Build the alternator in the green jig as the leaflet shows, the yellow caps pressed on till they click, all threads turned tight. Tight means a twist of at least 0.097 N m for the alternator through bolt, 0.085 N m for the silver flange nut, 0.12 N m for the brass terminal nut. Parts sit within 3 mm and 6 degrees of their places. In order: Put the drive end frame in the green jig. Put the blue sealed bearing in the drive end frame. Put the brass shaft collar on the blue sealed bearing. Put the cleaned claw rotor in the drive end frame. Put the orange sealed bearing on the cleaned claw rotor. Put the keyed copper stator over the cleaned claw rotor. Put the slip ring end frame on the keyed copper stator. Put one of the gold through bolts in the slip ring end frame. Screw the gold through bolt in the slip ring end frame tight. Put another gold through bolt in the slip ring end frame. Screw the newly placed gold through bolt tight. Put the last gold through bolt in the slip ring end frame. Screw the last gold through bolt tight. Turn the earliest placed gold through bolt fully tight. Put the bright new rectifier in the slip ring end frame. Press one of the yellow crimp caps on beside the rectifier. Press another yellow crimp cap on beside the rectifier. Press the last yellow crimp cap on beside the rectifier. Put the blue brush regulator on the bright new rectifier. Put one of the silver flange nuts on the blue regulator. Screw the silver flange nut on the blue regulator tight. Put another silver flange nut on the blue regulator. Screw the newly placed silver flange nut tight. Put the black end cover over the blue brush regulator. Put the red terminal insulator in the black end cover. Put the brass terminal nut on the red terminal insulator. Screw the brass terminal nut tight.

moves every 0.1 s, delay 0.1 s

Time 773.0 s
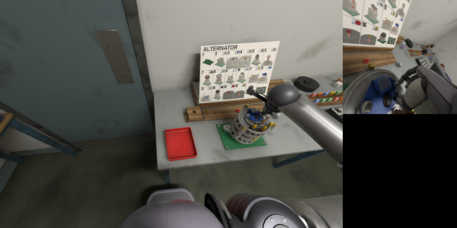C555 R605615329496600497587505549000t512532590i515552590m505537553r491536547e613575248 E494554

hold
R498500502
hold
R499500501500500500500
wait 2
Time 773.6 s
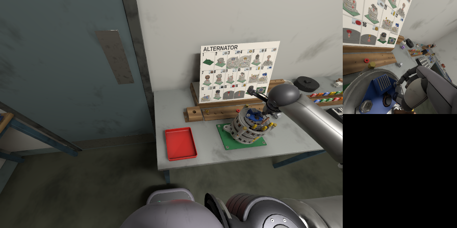C555 R605615329495600497587505550000t512532590i515552590m505537553r491536547e613575248 E494554

hold
R498500502t506519487i505481488
R497499503500501499500t501504498i501496499
R496499504t500499500i500501500
Rt500497500i500503500
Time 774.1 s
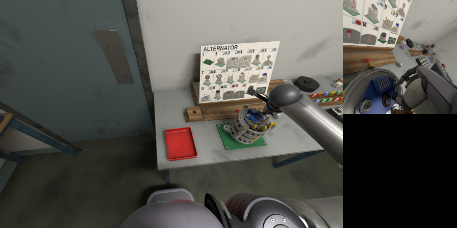C555 R605615329495600497587506550001t513531590i515552590m505537553r491536547e613575247 E494554

Rt500496500i499504500
Ri499503500
Rt500498500
Rt501495500m500499504r500499503
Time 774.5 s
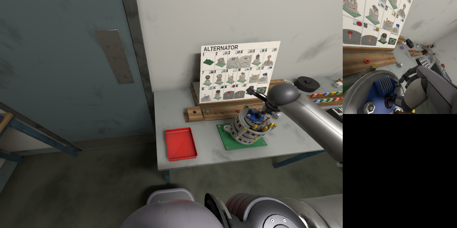C555 R605615330496600497587505549006t513528590i514556591m505537553r491536547e613575248 E494554

Rt501496500i500498501m500499506r500499504
Rt501497500i500498501m500499507r500499504
R499500500500493499500m500500505r500499505
R499500500500476500500m500500504r500499505
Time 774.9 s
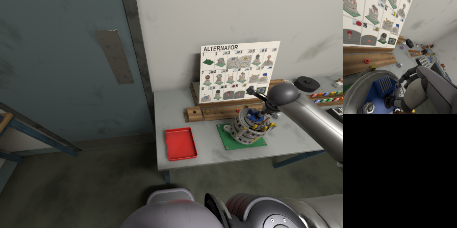C555 R605615330496600497587505549009t514524590i515555591m505536559r491535551e613575248 E494554

R499500500500459500500
R499499500500447500500
R499499500500442500500
R499499500500441500500m500501500
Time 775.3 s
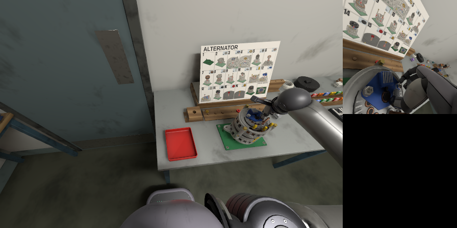C555 R604615330497600495558506581009t514524590i515555592m505536562r491534555e613576241 E494554

R499499501500441500500
R500500500500441500500
R500499500501447500500
R499499501501464500500
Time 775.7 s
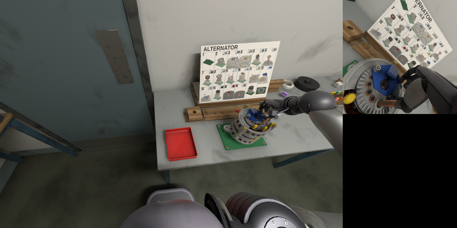C555 R605615330501600493497507600009t514524590i515555592m505537562r491534555e613577236 E494554

R498499501501481500500
R498499501
hold
hold
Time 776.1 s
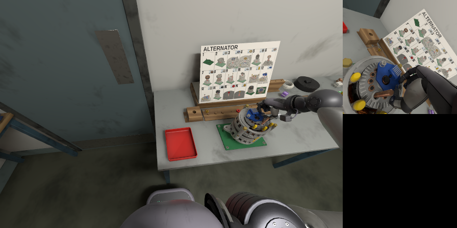C555 R604615330502600495473505596009t514524590i515555592m505537562r491534555e613577237 E494554

R501500500500520500500
R502500501500540500500
R502500501501556500500
R500498501501558499500t501504500i501496500
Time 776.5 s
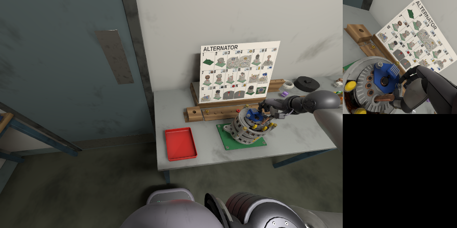C555 R605615330500600494497506600009t514524590i515555592m505537562r491534555e613577236 E494554

R500498501502543499500i501495500
R499498501502525500500t500504500
Ri500495500
Rt500498500i500495500
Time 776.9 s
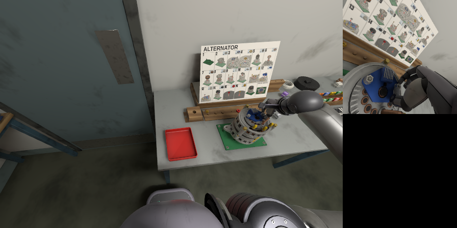C555 R605615330499600496541505591004t514526591i515550592m505537562r491534555e613577237 E494554

Rt501505497i501494496
Rt503519488i504482486m500500498r500500498
Rt505529478i507475475m500500497
R499499500500501500500t505530476i507474473r500500497
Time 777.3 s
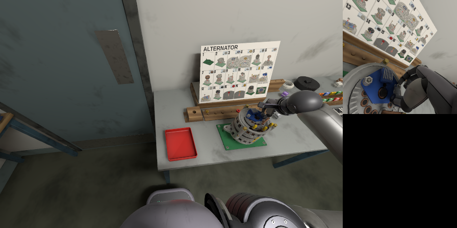C555 R605615330498600496542505591003t515527590i515549592m505537561r491534554e613577237 E494554

R499499500500507500500t504528479i506474476m500500497
R499499500500514500500t504525483i506476480r500500498
R499499500500519500500t503521487i505478484m500500497r500500498
R499500500500522500500t503516490i504482487r500500498
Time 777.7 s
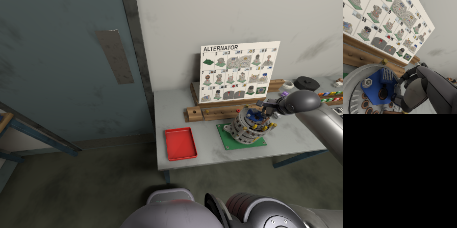C555 R605615330498600496550505587002t514528591i515549592m505537558r491534552e614577238 E494554

R499500500500522500500t503516490m500500497r500500498
R499500500500523500500
R499500500500522500500t505520487i505480485m500500498r500501498
R499500499500523500500t506523484i505478482m500500498
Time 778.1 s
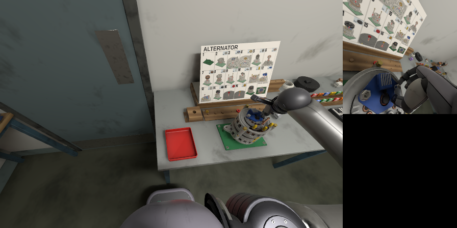C555 R605615330497600497569505572003t512528590i515549592m505537555r491534549e613576242 E494554

R499500499500522500500t507526481i506475478m500501498r500501498
R499500499500521500500t508528478i507474475r500501499
R499500499499515500500t509530474i507472471r500501499
R499500499499509500500t510531472i508471469
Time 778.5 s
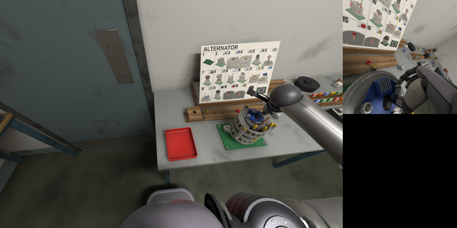C555 R605615330496600498584504553003t510528590i516549592m505538553r491535547e613575246 E494554

hold
R500500499
R499499499500500500500
hold
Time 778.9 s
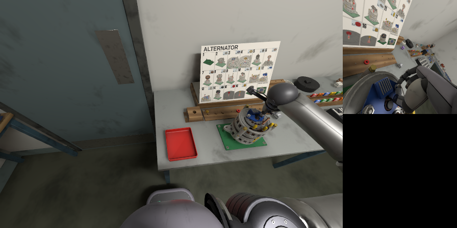C555 R605615330496600497587505549002t510529590i516550592m505538553r491536547e613575248 E494554

hold
R500499500
hold
Rt509525481i505474478
Rt503510495i501489494
Rt500499500i500501500
Rt500498500i500503500
Rt501497500i501504500
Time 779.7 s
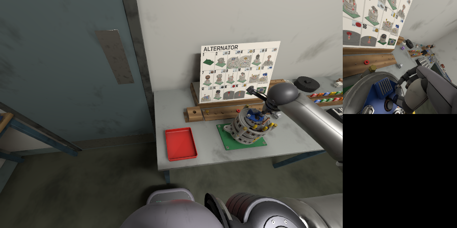C555 R605614330496600498587505549003t509529590i515550592m505538553r491536547e613575248 E494554

Rt501496500i500505500
Rt503495500m500499504r500499504
Rt503497500m500498506
Rt503499500i499500499m500499507r500499504
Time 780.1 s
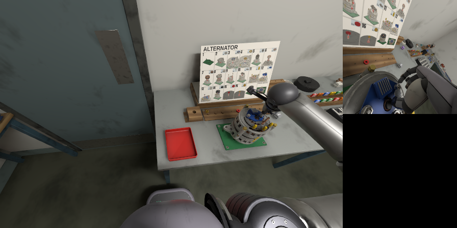C555 R605615330496600497587505549009t511524590i516555592m505538553r491536548e613575248 E494554

Rt502501500m500500505r500499505
R498497500m500500504
R496487503500498500500
R492475508500496500500t500496500i499505500m500500502r500500502
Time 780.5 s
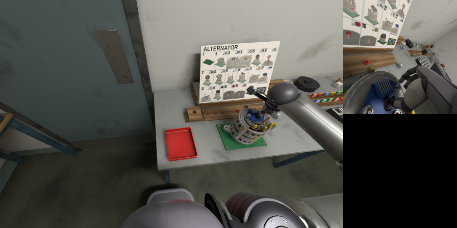C555 R605614330496600497587505549009t514523590i515555591m505536560r491534554e613575248 E494554

R484468520500490499500t500492500i499508500r500500501
R475470531500485499500
R468482541501481499500
R465496544501479500500i500502500
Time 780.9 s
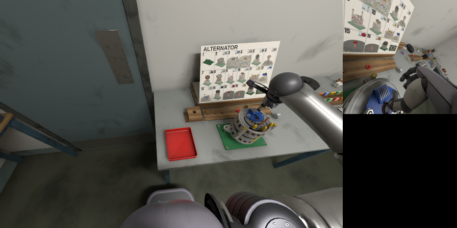C555 R601606335497600497582504556019t514518590i514561591m505536562r491534555e612574254 E494554

R468510541501481500500
R473517533501484499500
R482516521501490499500
hold
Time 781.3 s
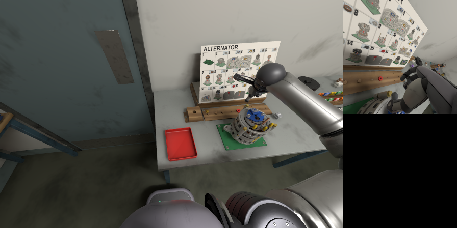C555 R591607348498600497569504573021t514516590i514563591m505536562r491534555e609572264 E494554

R496503503500498500500
hold
hold
hold
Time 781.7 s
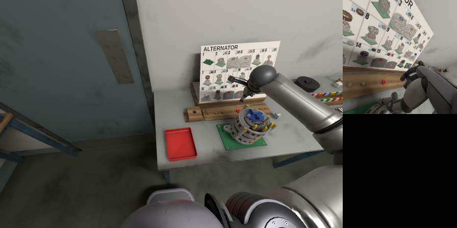C555 R589610351498600497565503576021t514516590i514563591m505536562r491534555e608572267 E494554

B500499500
B500495500
B500489500
B500482500
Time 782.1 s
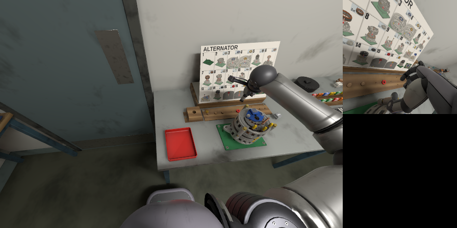C555 R589609351498600497565503576021t514516590i514563591m505536562r491534555e609572266 E494554

B500476501
B500470501
B500465501
B500459501
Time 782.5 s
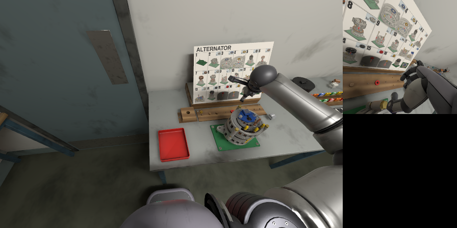C555 R589610351498600497565503576021t514516590i514563591m505536562r491534555e607572266 E494554

B500454501
B500449501
B500445501
B500440501
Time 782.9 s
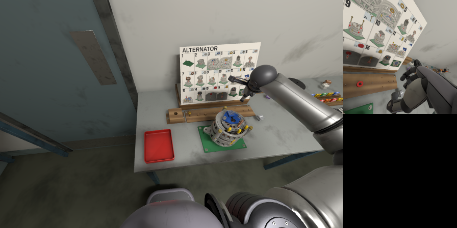C555 R589610351498600497565503576021t514516590i514563591m505536562r491534555e606572266 E494554

B500436501
B500433502
B501430502
B501427502
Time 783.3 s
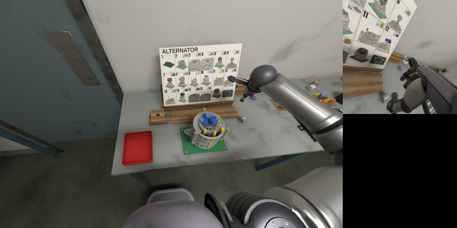C555 R589610351498600497565503576021t514516590i514563591m505536562r491534555e605572266 E494554

B500425501
B500423502
B500422502
B500421502
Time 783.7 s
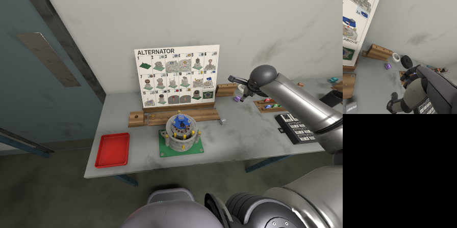C555 R589610351498600497565503576021t514516590i514563591m505536562r491534555e605572266 E494554

B500421501
B500421501
B500422502
B500423502
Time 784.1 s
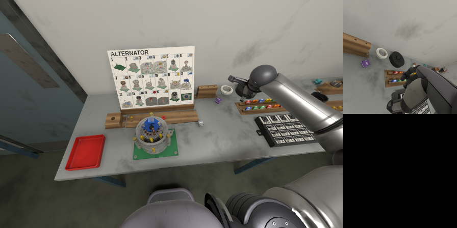C555 R589610351498600497565503576021t514516590i514563591m505536562r491534555e605572266 E494554

B500425502
B500428501
B500430501
B501433501
